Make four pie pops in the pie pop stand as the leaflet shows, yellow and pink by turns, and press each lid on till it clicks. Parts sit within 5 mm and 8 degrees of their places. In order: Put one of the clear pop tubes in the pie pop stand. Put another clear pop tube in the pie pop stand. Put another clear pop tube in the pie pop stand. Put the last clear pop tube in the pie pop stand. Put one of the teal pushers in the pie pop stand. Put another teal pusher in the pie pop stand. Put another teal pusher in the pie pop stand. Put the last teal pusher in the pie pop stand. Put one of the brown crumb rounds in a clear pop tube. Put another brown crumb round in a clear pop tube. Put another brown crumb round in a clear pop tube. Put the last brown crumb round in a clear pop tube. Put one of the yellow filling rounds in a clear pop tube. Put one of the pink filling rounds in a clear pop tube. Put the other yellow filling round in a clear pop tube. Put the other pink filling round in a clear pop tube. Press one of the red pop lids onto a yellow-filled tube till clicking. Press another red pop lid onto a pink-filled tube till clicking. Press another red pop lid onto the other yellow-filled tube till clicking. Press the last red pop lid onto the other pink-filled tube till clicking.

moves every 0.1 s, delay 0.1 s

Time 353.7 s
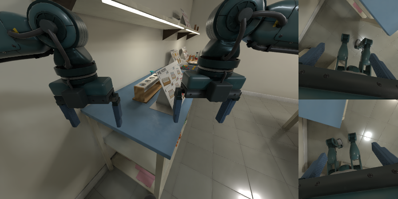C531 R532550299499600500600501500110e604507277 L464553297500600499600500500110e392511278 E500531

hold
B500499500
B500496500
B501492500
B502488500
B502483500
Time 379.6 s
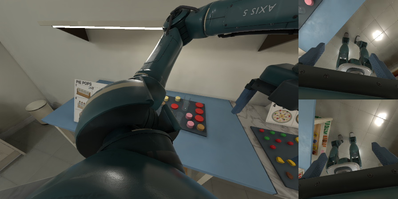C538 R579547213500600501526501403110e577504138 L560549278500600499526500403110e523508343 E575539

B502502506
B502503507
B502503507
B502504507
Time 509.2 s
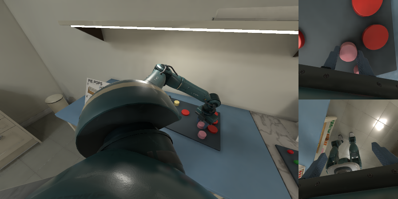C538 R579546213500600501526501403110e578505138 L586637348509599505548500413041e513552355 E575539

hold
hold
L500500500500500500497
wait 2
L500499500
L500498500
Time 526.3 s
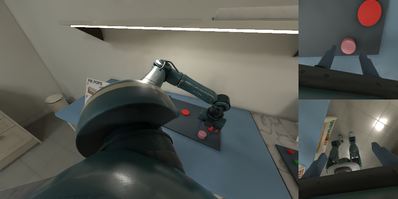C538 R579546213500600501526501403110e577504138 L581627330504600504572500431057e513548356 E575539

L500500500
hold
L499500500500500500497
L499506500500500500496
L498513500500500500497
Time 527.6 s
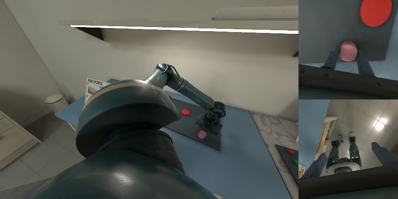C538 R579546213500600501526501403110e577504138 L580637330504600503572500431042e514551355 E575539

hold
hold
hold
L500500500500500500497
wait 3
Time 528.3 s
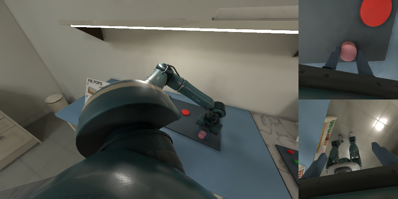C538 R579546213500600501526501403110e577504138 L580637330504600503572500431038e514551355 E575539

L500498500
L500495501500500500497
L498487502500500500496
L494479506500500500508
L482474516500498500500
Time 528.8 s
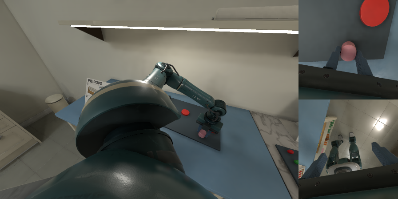C538 R579546213500600501526501403110e577504138 L578630332504600503572499431036e512549356 E575539

L470474526500496500508
L462476532500494500500
L460479534500492501500
L459481534500491501500
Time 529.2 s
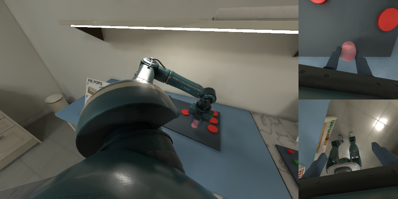C538 R579546213500600501526501403110e578504138 L565622343504600503578499437036e493546359 E575539

L460482534500491501500
L459481534501491501500
L459481534501491501500
L459481535500490500500
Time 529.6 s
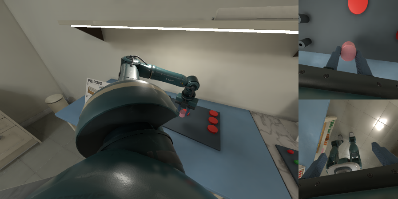C538 R579546213500600501526501403110e577504138 L548614358503600504585500447035e473544358 E575539

L459482535500490500500e459501487
L459482535500490500500e463503486
L459481534500491501500e468504486
L459481534500491501500e473503487
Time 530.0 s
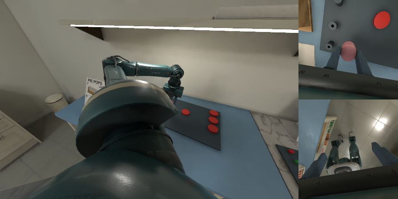C538 R579546213500600501526501403110e577504138 L531606372503600504592499460035e457544352 E575539

L459482534500491501500e475502487
L459482534501491501500e479502488
L459482534501490501500e482502489
L459485535500490501500e486501491
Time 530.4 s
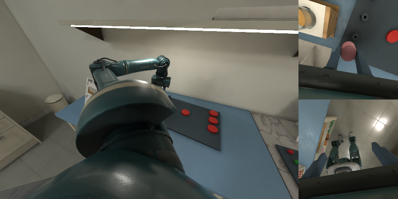C538 R579546213500600501526501403110e577504138 L514599386502600504596500472035e447545347 E575539

L458488535500491500500e491501494
L459492534500491500500e493501495
L463496530501492501500
L473499522501494501500
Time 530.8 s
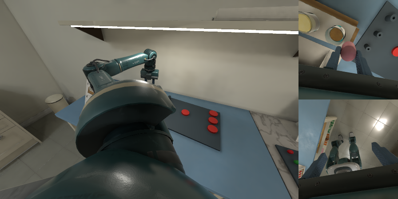C538 R579547213500600501526501403110e578504138 L498596400501600504599499485035e444546345 E575539

L483500515501496501500
L492500507500498500500
hold
L500500500
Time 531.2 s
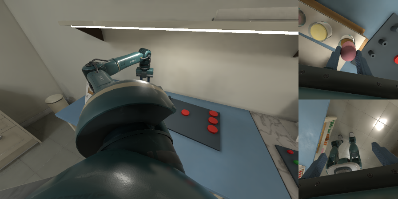C538 R579547213500600501526501403110e578504138 L493596404501600504599500488035e444546345 E575539

hold
L500501500
L498504499500500499500
L496509499500500498500
L496514499
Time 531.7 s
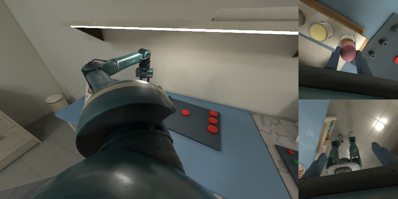C538 R579547213500600501526501403110e578504138 L492598404502600504599498488035e443546344 E575539

L498516499
L500513500
L500507500500500500521
L500503500
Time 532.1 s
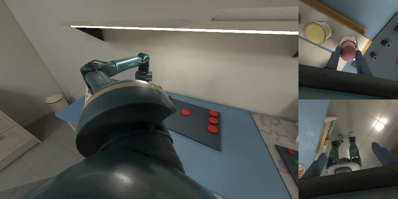C538 R579547213500600501526501403110e578504138 L492603404503600504599498488035e443546343 E575539

hold
hold
hold
hold
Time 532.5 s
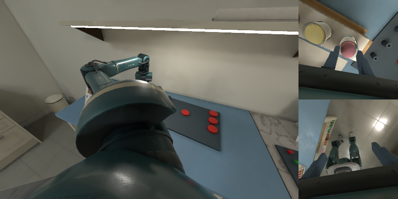C538 R579547213500600501526501403110e578504138 L492603404503600504599498488050e442546343 E575539

hold
hold
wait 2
L501493500e500502500
L505487499e502504501
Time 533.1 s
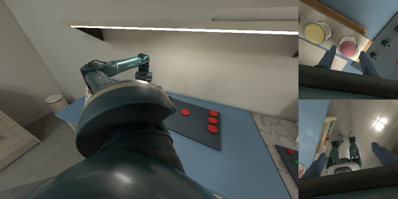C538 R579546213500600501526501403110e578504138 L492602404503600504599498488056e442546343 E575539

L519486496500501499500
L535489493501502499513
L547497491503505500500
L553502489505508500500
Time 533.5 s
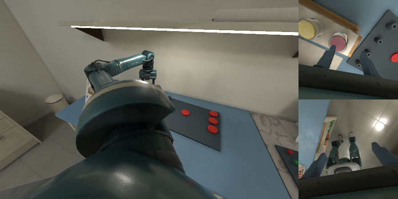C538 R579547213500600501526501403110e578505138 L505598402503600506599498485069e447546347 E575539

L554508489506509499500e523499514
L553510489506509498500e523499513
L553513489505508498500e526498513
L553514488505508498500e529498512
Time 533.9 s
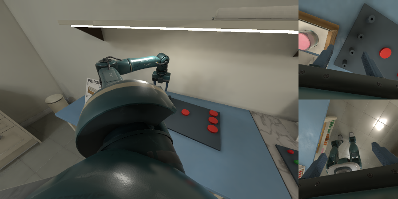C538 R579546213500600501526501403110e577504138 L527601397506599514596498473069e457544352 E575539

L553515489505509498500
L552514489505509498500
L551515489505509498500
L552515489505508498500
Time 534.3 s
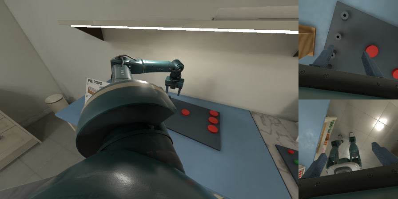C538 R579546213500600501526501403110e577504138 L548607392510597520592498461069e471544357 E575539

L552515489505508498500
L552515488505509497500
L552515488505509497500
L552515489505509497500
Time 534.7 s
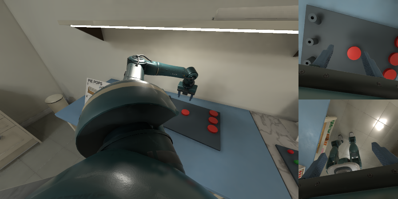C538 R579546213500600501526501403110e577504138 L570613387516595525587499450069e489544360 E575539

L552515489505508497500e543502498
L552515489505508497500
L552513489505509496500
L551515488504509496500
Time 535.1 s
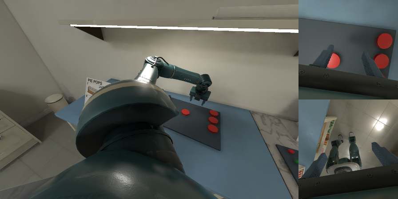C538 R579546213500600501526501403110e577504138 L591619382523593530580499440069e507546358 E575539

L551515489504509497500
L551515489504508497500
L549514489504508496500
L544513490504507496500
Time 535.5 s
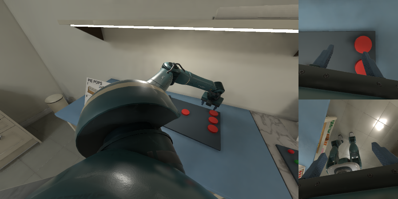C538 R579546213500600501526501403110e577504138 L613625378531590531572499431069e525551351 E575539

L532510493503505498500
L520506496502503499500
L509502499501502499500
hold
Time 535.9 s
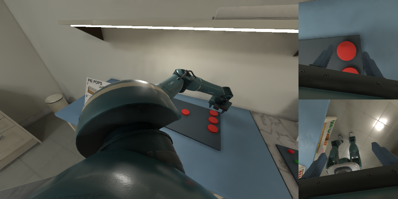C538 R579546213500600501526501403110e577504138 L623628375535588532568500427069e533554345 E575539

hold
hold
L499507501
L498514502
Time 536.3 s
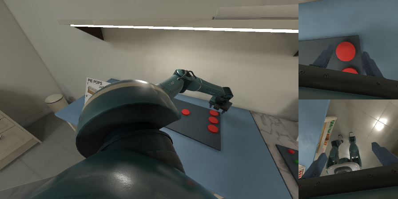C538 R579546213500600501526501403110e577504138 L623628376535588532568500427069e533555345 E575539

L498521502
L499523501
L499518500
L500509500
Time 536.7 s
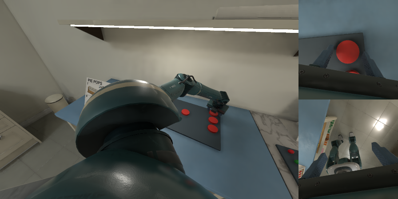C538 R579546213500600501526501403110e577504138 L622637376535588532568500427069e535559343 E575539

hold
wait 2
L500500500500500500478
hold
hold
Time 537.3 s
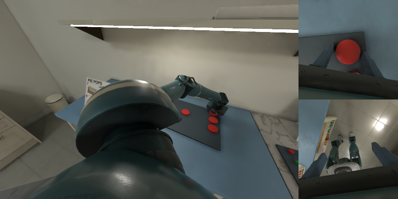C538 R579546213500600501526501403110e577504138 L622638376535588532568500427064e535560342 E575539

hold
hold
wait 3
L499493501
L496486502
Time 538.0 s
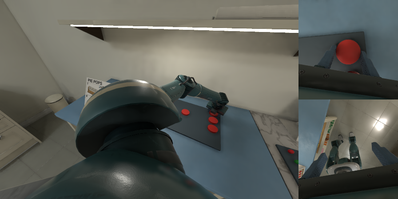C538 R579546213500600501526501403110e577504138 L622637376535588532568500427057e535559343 E575539

L483478505500499500500
L468476508500497500500
L457476512500494499500
L450480514500492500500
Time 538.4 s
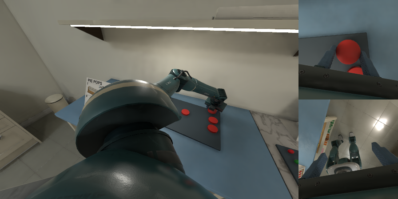C538 R579546213500600501526501403110e577504138 L613629379534588534570500429057e522552352 E575539

L448482515500490500500
L447483515500490500500
L447483514499490500500
L447483514499490500500
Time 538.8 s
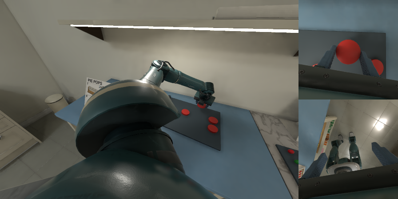C538 R579546213500600501526501403110e577504138 L591621384530588538579499439057e502547359 E575539

L447483515500490501500
L447483515500489501500
L447483515500489500500
L447483514500490500500
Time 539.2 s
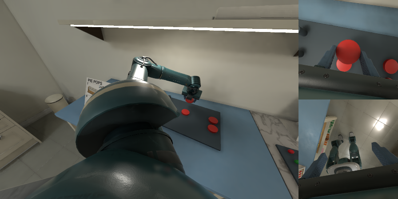C538 R579546213500600501526501403110e577504138 L567613391523588542588499453057e482545359 E575539

L447483514500490501500
L448483514500490501500
L448483515500490500500
L447483515500490500500
